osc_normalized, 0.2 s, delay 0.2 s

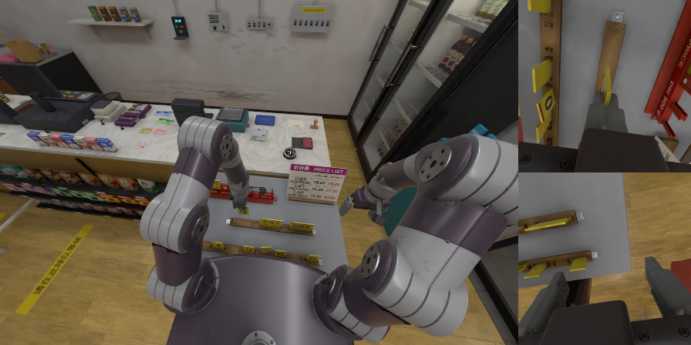R 345 -320 325, 1 0 -100, 0 -100 0, 94. L 379 123 209, 0 0 -100, 100 -2 0, 4. Base. Camera 19 7 917, 63 7 -78, 11 -99 0

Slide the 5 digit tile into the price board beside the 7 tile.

[0.000, 0.000, 0.000, 0.000, 0.000, 0.000, -1.00, 0.293, -0.073, 0.013, 0.006, 0.003, 0.015, 1.00, 0.000, 0.000, 0.000]
